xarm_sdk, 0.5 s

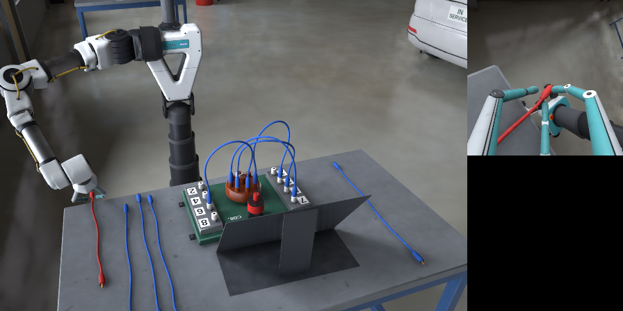R 250 -400 1, -59 -5 -81, -48 82 30, 34, tips 0 -23 200, 20 12 200, -20 12 200. Base. Camera 1531 -144 935, -82 21 -54, 25 97 -1
arm.set_servo_cartesian([249.5, -399.8, 0.8, 159.9, -30.5, -139.1])
arm.set_gripper_position(164)
arm.move_thumb(0.0, -23.0, 199.5)
arm.move_index(20.1, 11.8, 199.8)
arm.move_middle(-20.3, 11.9, 199.7)
base.move(0.0, 0.0, 0.0)

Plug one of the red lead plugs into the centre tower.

arm.set_servo_cartesian([244.1, -398.5, -8.9, 159.1, -31.6, -135.1])
arm.set_gripper_position(89)
arm.move_thumb(0.0, -15.5, 199.2)
arm.move_index(12.6, 7.1, 199.0)
arm.move_middle(-12.9, 7.3, 198.9)
base.move(-0.1, -0.1, 0.0)
